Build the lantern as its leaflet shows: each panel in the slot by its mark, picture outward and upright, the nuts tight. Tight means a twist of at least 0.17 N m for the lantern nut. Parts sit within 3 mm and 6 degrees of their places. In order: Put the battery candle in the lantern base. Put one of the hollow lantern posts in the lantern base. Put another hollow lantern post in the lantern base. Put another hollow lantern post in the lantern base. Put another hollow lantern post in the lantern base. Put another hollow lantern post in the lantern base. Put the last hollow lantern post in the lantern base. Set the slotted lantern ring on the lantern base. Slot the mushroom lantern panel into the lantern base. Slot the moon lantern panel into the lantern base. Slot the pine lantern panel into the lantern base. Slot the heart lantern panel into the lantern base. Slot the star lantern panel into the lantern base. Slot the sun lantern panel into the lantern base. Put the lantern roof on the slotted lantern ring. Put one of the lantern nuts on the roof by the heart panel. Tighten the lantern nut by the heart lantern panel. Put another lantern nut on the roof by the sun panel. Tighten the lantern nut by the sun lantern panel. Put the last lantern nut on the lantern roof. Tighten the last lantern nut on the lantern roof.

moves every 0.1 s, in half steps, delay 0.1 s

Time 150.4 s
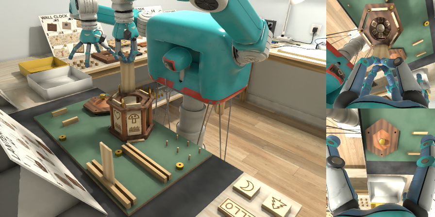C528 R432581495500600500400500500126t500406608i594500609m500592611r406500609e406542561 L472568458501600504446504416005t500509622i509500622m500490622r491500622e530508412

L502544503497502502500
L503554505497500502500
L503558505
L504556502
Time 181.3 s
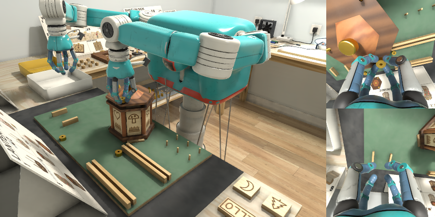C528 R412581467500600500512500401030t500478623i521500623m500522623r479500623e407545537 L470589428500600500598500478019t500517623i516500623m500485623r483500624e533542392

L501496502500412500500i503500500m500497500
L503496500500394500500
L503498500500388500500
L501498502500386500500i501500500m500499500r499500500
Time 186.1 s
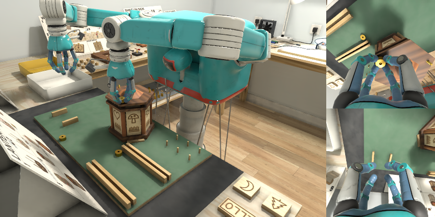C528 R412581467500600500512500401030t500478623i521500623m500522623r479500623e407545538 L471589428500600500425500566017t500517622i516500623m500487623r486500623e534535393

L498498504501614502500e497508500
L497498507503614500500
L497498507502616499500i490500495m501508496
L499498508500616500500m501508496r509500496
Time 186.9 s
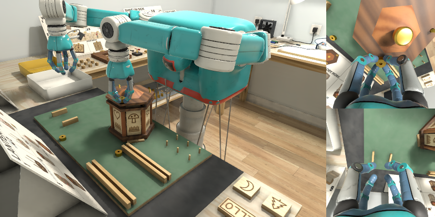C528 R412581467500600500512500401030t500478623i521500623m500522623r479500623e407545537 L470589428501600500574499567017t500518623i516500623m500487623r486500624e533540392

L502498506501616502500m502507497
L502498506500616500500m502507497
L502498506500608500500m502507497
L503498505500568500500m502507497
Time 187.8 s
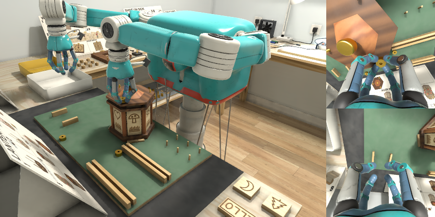C528 R412581467500600500512500401030t500478623i521500623m500522623r479500623e407545538 L470589428500600500595500469017t500518623i516500623m500487623r486500624e533543392

L505498504502486499500t500501500i501500500m500499500r499500500
L505498504500468500500t500502500i502500500m500498500r498500500e503488500
Re500496500 L505498504499448498500t500503500i503500500m500497500r498500500
L504496502500420500500t500501500e503490500
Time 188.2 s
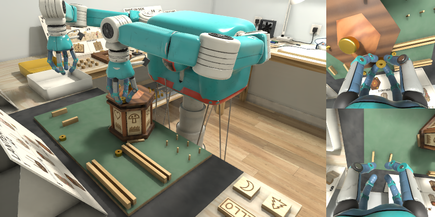C528 R412581467500600500512500401030t500478623i521500623m500522623r479500623e407545538 L471590428500600500599500485021t500519623i517500623m500485623r483500624e533541392

Re500496500 L501496502498398501500t500499500i502500500
L502500499500388500500r500500499e498498501
L500492500500386500500
L504500502500386500500
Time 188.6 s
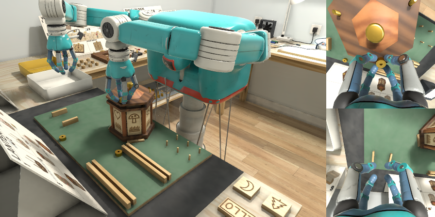C528 R412581467500600500512500401030t500478623i521500623m500522623r479500623e407545537 L471589429500600501583499556023t500519623i519500623m500483623r482500624e534540392

L501494502498386501500
L501498502500386500500m500497500r496500500
L501498502500386500500
L501498502498386501500r497500500
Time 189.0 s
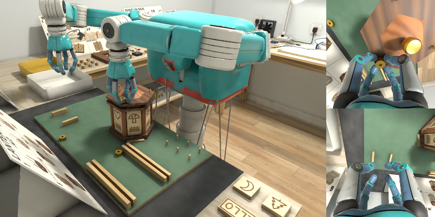C528 R412581467500600500512500401030t500478623i521500623m500522623r479500623e407545537 L471589429500600501512499599024t500519623i520500623m500482623r481500623e534537392

L501496502498386501500t500501500r499500500e504482502
L501496502500384500500
L501496502500386500500
L503498500500388500500
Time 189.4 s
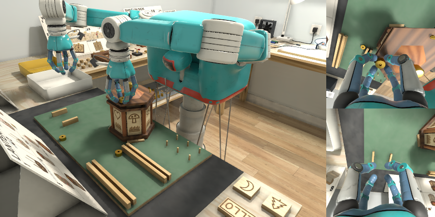C528 R412581467500600500512500401030t500478623i521500623m500522623r479500623e407545538 L471589429500600501433499575026t500520623i520500623m500480623r479500623e534534393

L501496502500388500500r501500500e503478505
L501496502498386501500
L501496502498386501500
L503498500500386500500
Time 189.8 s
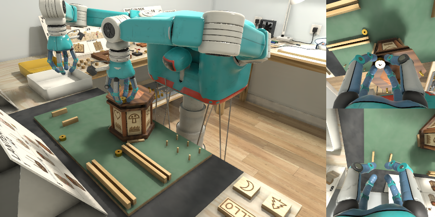C528 R412581467500600500512500401030t500478623i521500623m500522623r479500623e407545538 L471589429499600500400499500027t500520623i520500623m500480623r480500623e535530394

L501498502500386500500
L501496502500386500500
L501496502500386500500
L501496502500386500500
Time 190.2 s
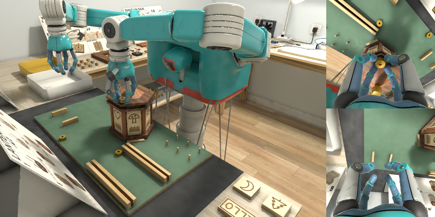C528 R412581467500600500512500401030t500478623i521500623m500522623r479500623e407545537 L471589429500600500434500425027t500520623i520500623m500480623r480500623e535526395

L501498502500386500500e499474513
L501498502500386500500
L501496502500386500500
L503498500500386500500
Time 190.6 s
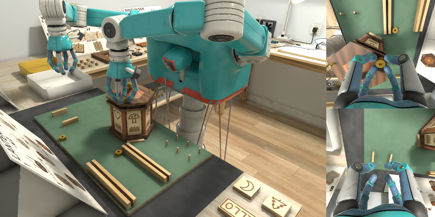C528 R412581467500600500512500401030t500478623i521500623m500522623r479500623e407545537 L471589429500600500513500401027t500520623i520500623m500480623r480500623e535521398

L501496502500394500500
L501496502500434500500
L501496502500476500500
hold
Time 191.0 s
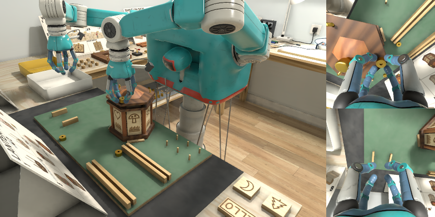C528 R412581467500600500512500401030t500478623i521500623m500522623r479500623e407545537 L471589429500600500567500426027t500520623i520500623m500480623r480500623e535518399

hold
L501498502500506500500t500497500i496500500m500504500r504500500
L501498502500514500500t500496500i495500500r505500500
L501498502500532500500i495500500m500505500r505500500
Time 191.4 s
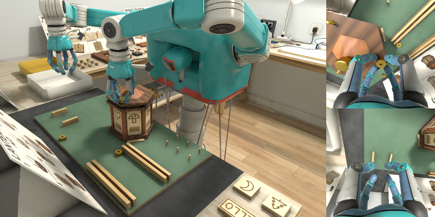C528 R412581467500600500512500401030t500478623i521500623m500522623r479500623e407545537 L471589429500600500565500424024t500519623i518500623m500481623r482500623e535519399

L501498502498552501500t500496501i495500500m500505500r505500500
L500496500498578501500t500501500i497500500m500505500r501500500
L501496502500600500500t500499500i498500499m500501500r502500499
L501498502500612500500t500495497i493500496m500505497r507500496
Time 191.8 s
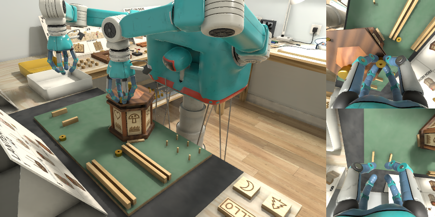C528 R412581467500600500512500401030t500478623i521500623m500522623r479500623e407545538 L471589429500600500525500403019t500518624i516500624m500485624r484500624e535522397

L502498499500616500500t500492496i489500494m500508495r511500495
L500498500500614500500t500493497i489500495r510500496
L501498502500614500500r509500496
L501496502500614500500i490500496
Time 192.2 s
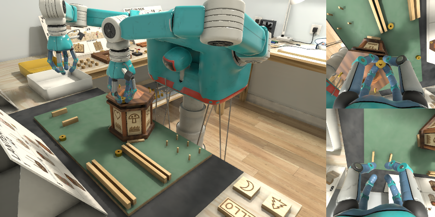C528 R412581467500600500512500401030t500478623i521500623m500522623r479500623e407545538 L471589429500600500444500417017t500516623i515500623m500486623r485500623e535527395

L501498502500614500500e501514494
L501498502500614500500
L501496502500614500500
L501498502500616500500
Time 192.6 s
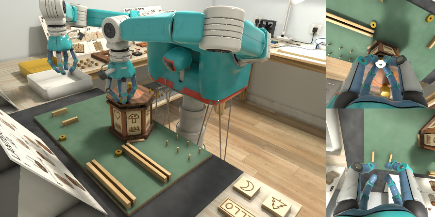C528 R412581467500600500512500401030t500478623i521500623m500522623r479500623e407545537 L471589428500600500401500488017t500516623i515500624m500486623r485500623e535531394

L501498502501614502500
L501498502500614500500
L500498503500612500500
L500498503500612500500
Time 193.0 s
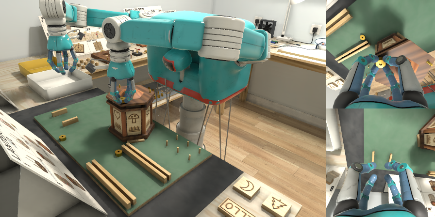C528 R412581467500600500512500401030t500478623i521500623m500522623r479500623e407545537 L471589428500600500425500566017t500516623i515500624m500486623r485500623e535535393

L501498504500614500500e499508498
L501498504500616500500
L501498504502616499500
L502498503502616499500
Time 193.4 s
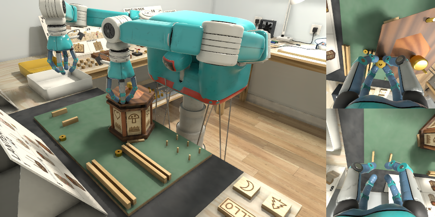C528 R412581467500600500512500401030t500478623i521500623m500522623r479500623e407545538 L471589428500600500500500600017t500515623i515500624m500485623r485500623e534537392

L502498503500614500500
L502498503500614500500
L502498503500614500500
L502498503500616500500
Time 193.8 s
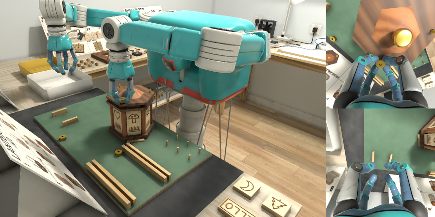C528 R412581467500600500512500401030t500478623i521500623m500522623r479500623e407545538 L471589428500600500575500566017t500515623i515500624m500485623r485500623e534540392

L502498503500616500500
L502498503499614498500
L502498503499606498500
L502498503502568499500
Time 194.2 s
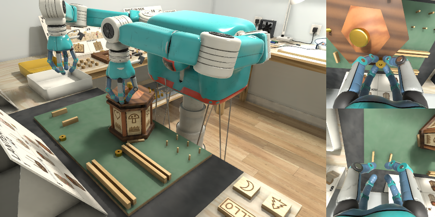C528 R412581467500600500512500401030t500478623i521500623m500522623r479500623e407545537 L471590428500600500599500488017t500515623i515500623m500485623r485500623e533543392

hold
L502498503500504500500
hold
Lt500496498i492500496m501506497r507500497
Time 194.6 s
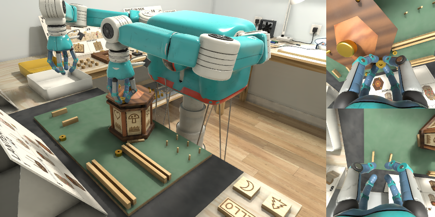C528 R412581467500600500512500401030t500478623i521500623m500522623r479500623e407545537 L471590428500600500595500468017t500516623i515500623m500485623r485500623e533543392

L502498503500494500500t500499499i497500499m500502499r502500499
L502498503500484500500t500501500i501500500m500499500r499500500
L503498500500468500500t500502500i503500500m500498500r498500500
L503498500500448500500t500503500i504500500m500497500r498500500e503486500
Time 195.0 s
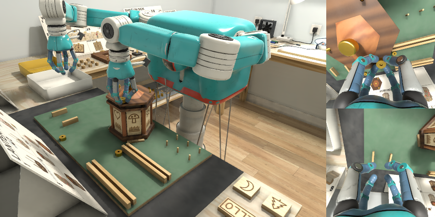C528 R412581467500600500512500401030t500478623i521500623m500522623r479500623e407545537 L471590429500600500598500479019t500517623i516500623m500484623r483500624e533543392

L501496502499422498500t500503500i504500500m500497500r498500500
L501496502500398500500
L501496502498388501500i503500500m500498500r498500500
L502496499498386501500
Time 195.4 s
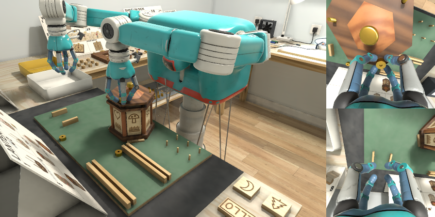C528 R412581467500600500512500401030t500478623i521500623m500522623r479500623e407545537 L471590429500600500588499547025t500520623i519500623m500481623r481500624e533540392

L501498502500386500500i501500500
L501498502500386500500
L503496500500386500500
L503496500500384500500
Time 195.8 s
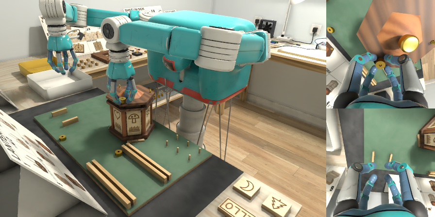C528 R412581467500600500512500401030t500478623i521500623m500522623r479500623e407545537 L471590429500600501523499597026t500520623i520500623m500480623r480500624e534538392

L501498502498386501500
L501498502498386501500
L501496502500386500500e502482503
L501496502500386500500
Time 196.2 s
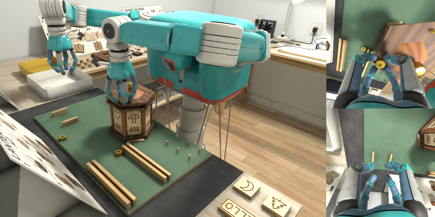C528 R412581467500600500512500401030t500478623i521500623m500522623r479500623e407545537 L471590429500600501442499582026t500520623i520500623m500480623r480500624e534535393

L501496502500386500500
L501498502500388500500
L503498500498388501500
L503496500498386501500e502478506
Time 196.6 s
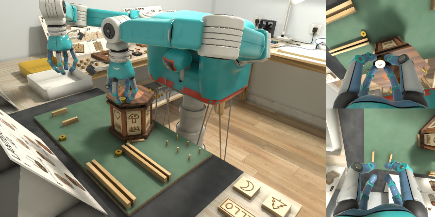C528 R412581467500600500512500401030t500478623i521500623m500522623r479500623e407545537 L471590429499600500401499511026t500520623i520500623m500480623r480500624e535532393

L501496502500386500500
L501496502500386500500
L500498500500386500500
L501496502500386500500
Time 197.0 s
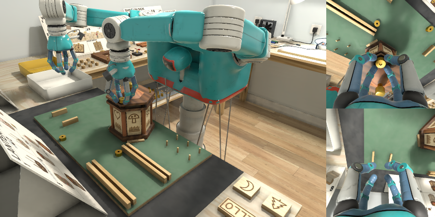C528 R412581467500600500512500401030t500478623i521500623m500522623r479500623e407545538 L471590428499600500426500433026t500520623i520500623m500480623r480500624e535528395

L501496502500386500500e503474510
L501496502500384500500
L501498502500386500500
L501498502500386500500
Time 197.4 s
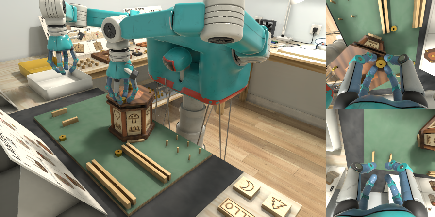C528 R412581467500600500512500401030t500478623i521500623m500522623r479500623e407545537 L471590429500600500502500400026t500520623i520500623m500480623r480500624e535523397

L501496502499386498500
L501496502500394500500
L501498502500434500500
L503498500500476500500
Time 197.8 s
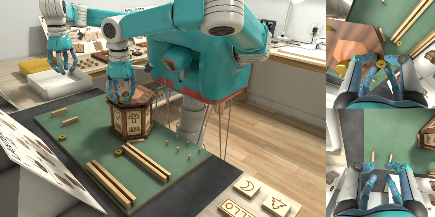C528 R412581467500600500512500401030t500478623i521500623m500522623r479500623e407545537 L471590429500600500566500425026t500520623i520500623m500480623r480500624e535519399

hold
hold
L501496502500506500500t500496500i495500499m500503500r505500499
L501496502500514500500m500504500r506500499
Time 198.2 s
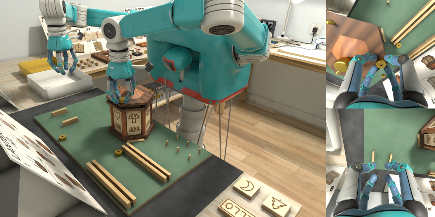C528 R412581467500600500512500401030t500478623i521500623m500522623r479500623e407545537 L471590429500600500566500425025t500519623i520500623m500481623r481500624e535519399

L501498502500530500500t500496500i495500500m500504500r506500500
L501498502500550500500t500495500i496500500m500504500r505500500
L501498502500580500500t500501500i496500500m500504500r499500500
L501496502500602500500t500499500i499500500m500501500r502500499
